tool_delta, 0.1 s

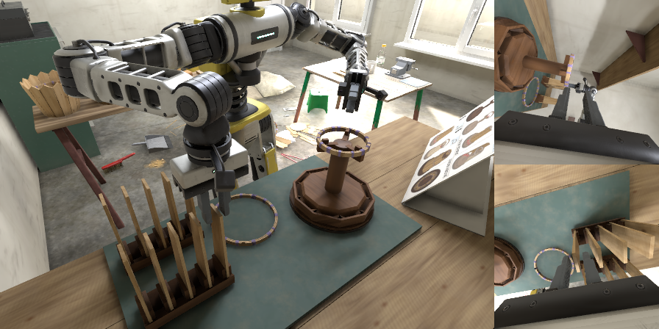R -60 366 360, 0 100 -1, -84 0 -55, 24. L 278 335 732, -35 0 -94, 0 -100 0, 26. Base. Camera 568, -1 59 81, 100 1 0

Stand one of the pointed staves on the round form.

R500500500500500500476 L500500500 B500500500
